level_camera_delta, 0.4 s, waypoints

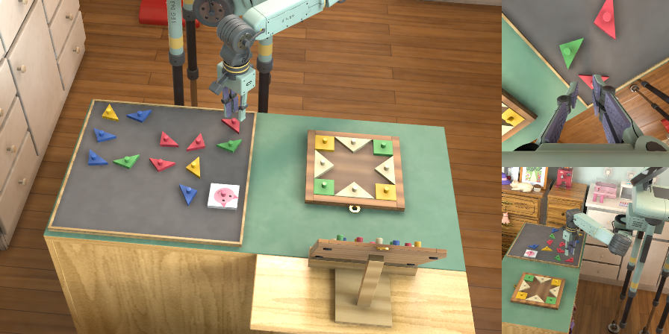R -5 1204 1259, 1 100 0, -74 1 67, 24. Base. Camera 2022, 2 75 66, 100 -3 0

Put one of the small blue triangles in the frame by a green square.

R331500526500499502500 B500500500
